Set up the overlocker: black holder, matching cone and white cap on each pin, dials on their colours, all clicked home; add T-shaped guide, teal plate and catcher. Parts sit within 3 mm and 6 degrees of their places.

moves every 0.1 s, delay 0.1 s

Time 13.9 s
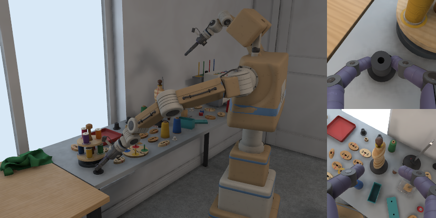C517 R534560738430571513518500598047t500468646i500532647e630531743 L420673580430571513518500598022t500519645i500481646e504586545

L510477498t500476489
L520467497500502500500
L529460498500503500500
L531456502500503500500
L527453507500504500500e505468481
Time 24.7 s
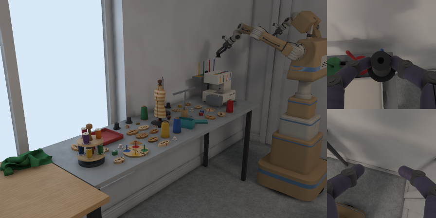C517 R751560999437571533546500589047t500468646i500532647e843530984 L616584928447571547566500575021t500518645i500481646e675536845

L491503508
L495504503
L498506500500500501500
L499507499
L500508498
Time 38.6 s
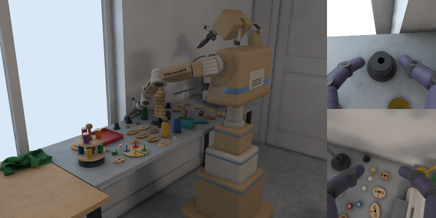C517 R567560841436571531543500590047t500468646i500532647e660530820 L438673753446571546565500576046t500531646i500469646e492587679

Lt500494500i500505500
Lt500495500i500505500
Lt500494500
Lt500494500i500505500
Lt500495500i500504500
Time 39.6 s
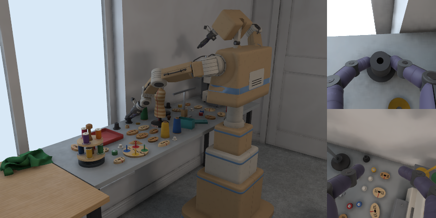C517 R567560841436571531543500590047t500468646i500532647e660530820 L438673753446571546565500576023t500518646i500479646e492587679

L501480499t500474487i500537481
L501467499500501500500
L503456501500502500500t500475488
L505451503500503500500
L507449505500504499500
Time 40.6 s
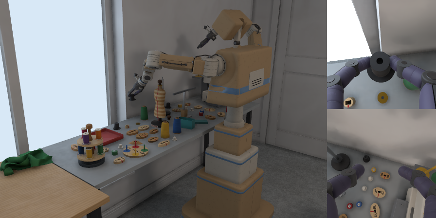C517 R567560841436571531543500590047t500468646i500532647e660530820 L445631759451571552573500569021t500517645i500480646e487561671

L519453517500505500500
L520456517500504499500
L521457518500504499500
L522456519500504500500
L522457519499504500500
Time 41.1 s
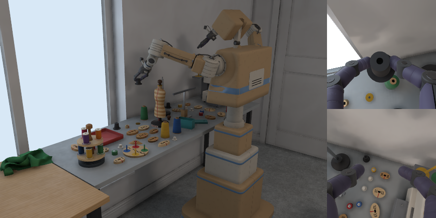C517 R567560841436571531543500590047t500468646i500532647e660530820 L456606769456571556578499562021t500517645i500480646e491546676

L523457520500504500500
L523459520500504500500
L520464517500503500500
L517472514500502500500
L511484508
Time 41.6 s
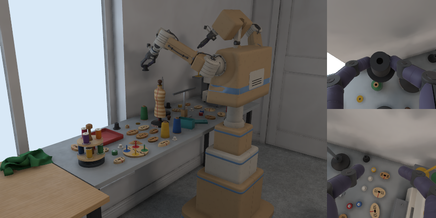C517 R567560841436571531543500590047t500468646i500532647e660530820 L468585780460571558582500557021t500517645i500480646e500535684

L505493503
L501498499
hold
hold
hold
hold
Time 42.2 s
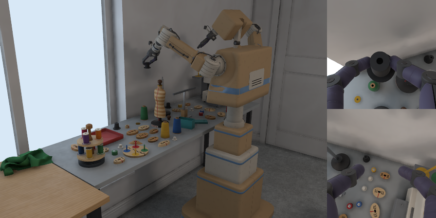C517 R567560841436571531543500590047t500468646i500532647e660530820 L470583782460571558583500556021t500517645i500480646e503533687

L500499497
hold
hold
hold
B500497497
B501486489
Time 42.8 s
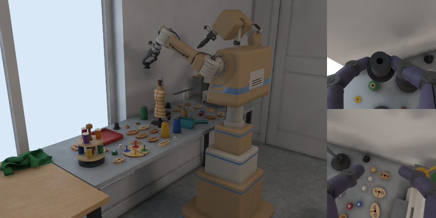C517 R567560841436571531543500590047t500468646i500532647e660530820 L470583782460571558583500556021t500517645i500480646e502533687

B501472478
B500459468
B500450460
B501445456
B501442454
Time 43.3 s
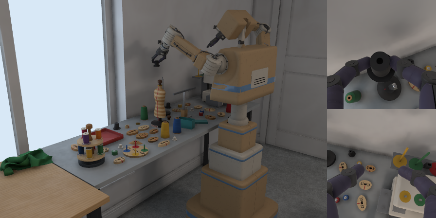C517 R592560857440571537552500585047t500468646i500532647e683531827 L490583808466571562588500548021t500517645i500480646e513533710

B500444456
B500449460
B500461468
B500473478
B500487489
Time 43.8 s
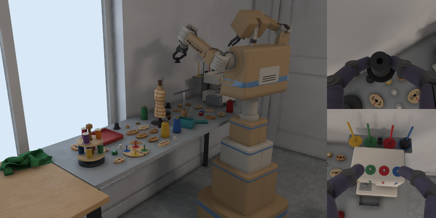C517 R634560878445571545564500577047t500468646i500532647e721530835 L525583844475571566594500535021t500517645i500480646e534533745

B502491493
B505484487
B509471476
B512458466
B515449459
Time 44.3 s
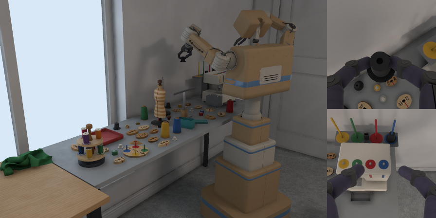C517 R646559883449571549568499573047t500468646i500532647e734530837 L536583855480571568595499530021t500517645i500480646e543533759

B516445455
B516444453
B514448457
B513453462
B510464471
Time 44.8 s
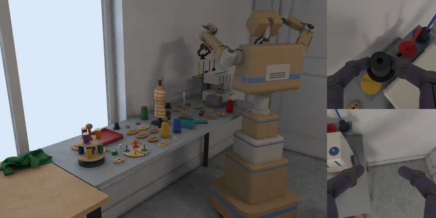C517 R697560905458571557580500560047t500468646i500532647e771530843 L584583897492571570599500512021t500517645i500480646e569533797

B507476480
B503491492
hold
hold
hold
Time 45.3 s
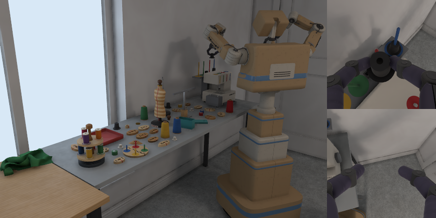C517 R715560909461571559583500555047t500468646i500532647e784530843 L601583909496571570600500506021t500517645i500480646e579533809

Lt500476489i500537480
hold
hold
hold
R499498498 L495500508
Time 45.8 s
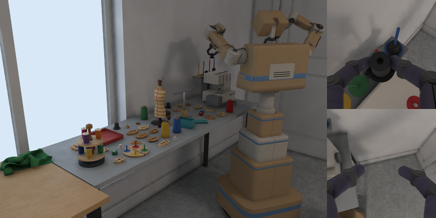C517 R715560909461571559584500555047t500468646i500532647e784530843 L601583909496571570600500506021t500517645i500480646e580533810

L492501519
L494503520501500500500
L496504515
L497505509
L498505504
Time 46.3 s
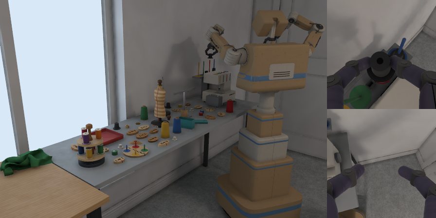C517 R715560910461571559584500555047t500468646i500532647e784531843 L599584916496571571600500506021t500517645i500480646e586537814

L499505500
L499506498
L499508498
L500509498
L500505498
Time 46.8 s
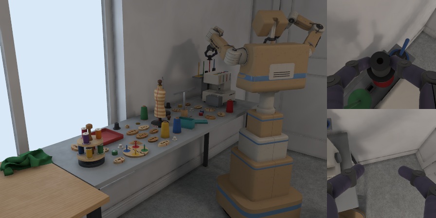C517 R715560909461571559584500555047t500468646i500532647e784531843 L598589919496570571600500506021t500517645i500480646e586539816

hold
L499499497
hold
hold
L499511498
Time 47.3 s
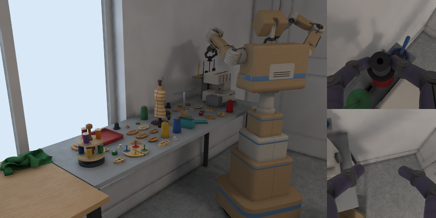C517 R715560909461571559584500555047t500468646i500532647e784531843 L598590919496570571600500506021t500518645i500480646e586540816

L499524498
L499533498
L499536497
L499538497
L499537497
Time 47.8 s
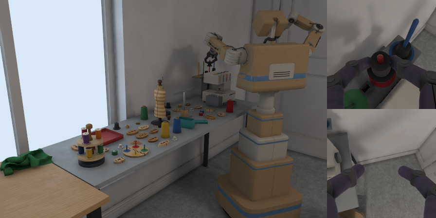C517 R715560909461571559584500555047t500468646i500532647e784531843 L598602919496570571600500506021t500518646i500480646e583547817

L499530497
L499522497
L499511497
hold
hold
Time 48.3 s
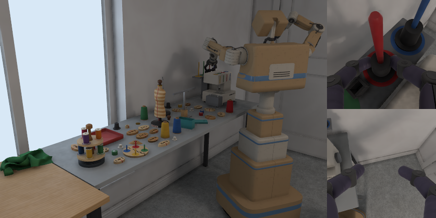C517 R715560909461571559584500555047t500468646i500532647e784531843 L598618919496570571600500506021t500518646i500480646e581555819

hold
Lt500487495i500520492
Lt500501500i500501500
Lt500502500i500498500
L499499498t500504500i500496500
Lt500506500i500494500
Lt500507500i500493500
Lt500505500i500497501
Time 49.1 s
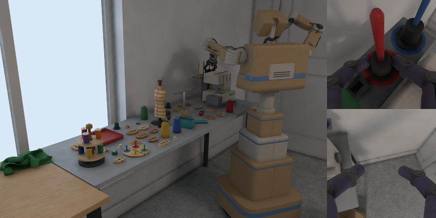C517 R715560909461571559584500555047t500468646i500532647e784531843 L598619919496570571600500506030t500523646i500476646e581555819

Lt500502500
L500491498i500501500
L500480498i500501500
L499467498500498500500
L498456497500496500500
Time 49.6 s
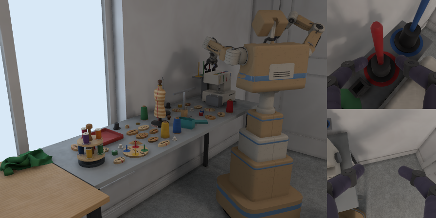C517 R715560909461571559584500555047t500468646i500532647e784531843 L598615919496570571600500506038t500528646i500473647e581552818

L498449496500494500500
L496447494500493500500
L492447491500493500500
L487448487499493500500
L481453482499492500500
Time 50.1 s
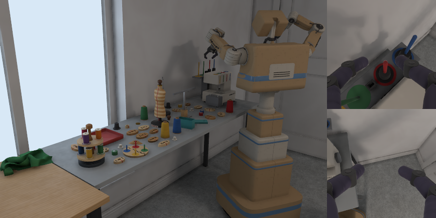C517 R715560909461571559584500555047t500468646i500532647e784531843 L596588917488570570599500516038t500528646i500474647e587538815

L475460476500491500500
L470473471500491500500
L465486467500491500500
L461498465500491500500
L461508465499491500500
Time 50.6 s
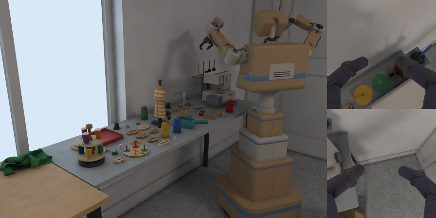C517 R715560909461571559583500555047t500468646i500532647e784531843 L582570904477570568595499532038t500528646i500474647e580527806

L463514465499491500500
L465519467500491500500
L466523469500491500500e476507482
L467527470499491500500e481505483
L468530470499490500500
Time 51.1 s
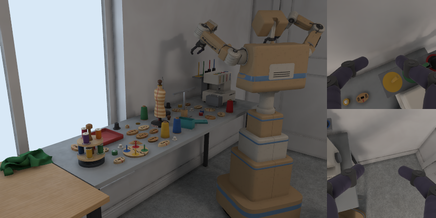C517 R715560909461571559583500555047t500468646i500532647e784531843 L561579886466570563588499548038t500528646i500474647e562530794

L471531472499490500500
L471535472499490500500
L472536474500491500500
L473537475500490500500
L475538476500490500500
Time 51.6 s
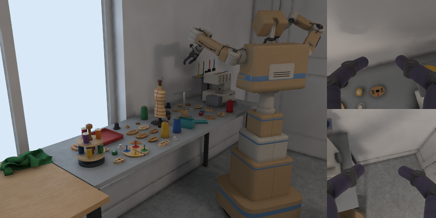C517 R715560909461571559583500555047t500468646i500532647e784531843 L544598871456571555578500563038t500528646i500474647e552538786

L476539477500491500500
L477540478500491500500
L477540478500491500500
L478540479500492500500
L478541478500492500500
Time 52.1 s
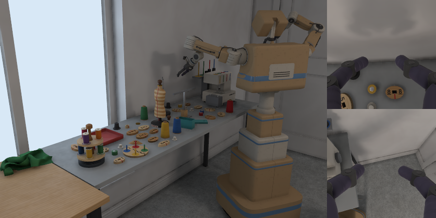C517 R715560909461571559583500555047t500468646i500532647e784531843 L530621858447571546565499576038t500528646i500474647e545550782

L479541479500492500500
L479541480500492500500
L479542480500492500500
L480543481500493500500e496531494
L482543483500494500500
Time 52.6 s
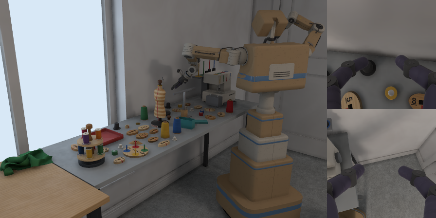C517 R715560909461571559583500555047t500468646i500532647e784531843 L518645847440571537552500585038t500528646i500474647e542563779

L486539485500495500500
L491532490501496500500
L496520495501498500500
L499507497
L501500499500500500500
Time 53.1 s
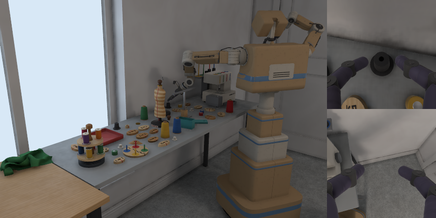C517 R715560909461571559584500555047t500468646i500532647e784531843 L511664841437571531544500590038t500528646i500474647e542574779

hold
hold
L498507500t500505500i500494500
L496516501e503515502
L494519503i500495500
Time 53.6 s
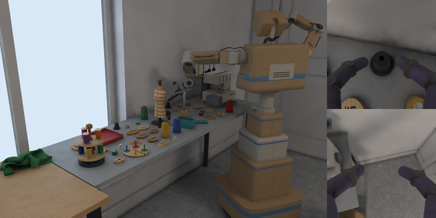C517 R715560909461571559584500555047t500468646i500532647e784531843 L510666841437571531544500590039t500528646i500473647e542576780

L493516502
L496509501
hold
hold
hold
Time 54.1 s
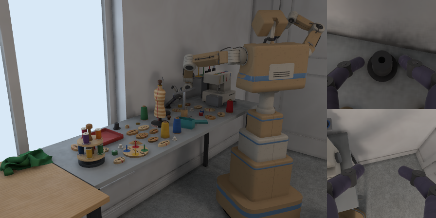C517 R715560909461571559584500555047t500468646i500532647e784531843 L508674842437571531544500590048t500533646i500468647e544581781

hold
hold
L501498500
L502498500
L502498500
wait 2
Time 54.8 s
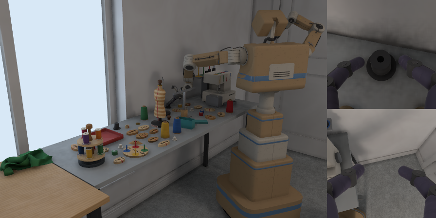C517 R715560909461571559584500555047t500468646i500532647e784531843 L508674842437571531544500590048t500533646i500468647e544581781

hold
Lt500495500i500505500
hold
Lt500495500i500505500
Lt500495500i500505500
Lt500495500i500505500
Lt500495500i500505500
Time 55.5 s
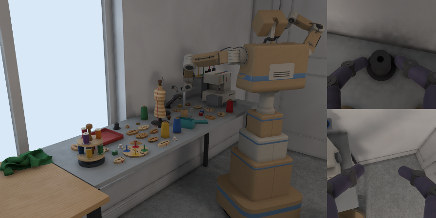C517 R715560909461571559584500555047t500468646i500532647e784531843 L508674842437571531544500590035t500526646i500474647e544581782

Lt500495500i500505500
Lt500495500i500505500
Lt500495500i500505500
Lt500495498i500509497
Lt500485494i500523490
Lt500476488i500536481
